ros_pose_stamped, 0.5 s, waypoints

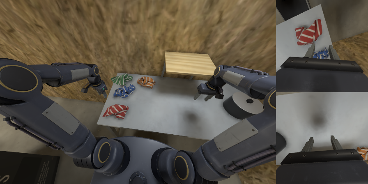R 449 -360 212, 0 -1 -100, 0 100 -1, 59. L 404 322 186, 0 0 -100, 42 91 0, 47. Base. Head 8 52. Camera 47 10 728, 61 9 -79, 14 -99 0
right_pose: {position: {x: 0.4486, y: -0.3600, z: 0.2118}, orientation: {x: -0.001, y: 1.000, z: -0.003, w: 0.000}}
right_gripper: {position: 0.0593}
left_pose: {position: {x: 0.4039, y: 0.3216, z: 0.1864}, orientation: {x: 0.214, y: 0.977, z: -0.001, w: 0.000}}
left_gripper: {position: 0.0468}
base: {forward: 0.0000, left: 0.0000, turn_left: 0.000}
head: {pan: 0.140, tilt: 0.907}

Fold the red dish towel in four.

right_pose: {position: {x: 0.4486, y: -0.3599, z: 0.2118}, orientation: {x: -0.001, y: 1.000, z: -0.003, w: 0.000}}
left_pose: {position: {x: 0.3737, y: 0.3256, z: 0.1522}, orientation: {x: 0.469, y: 0.883, z: -0.001, w: 0.000}}
base: {forward: 0.0000, left: 0.0001, turn_left: 0.000}
head: {pan: 0.138, tilt: 0.907}
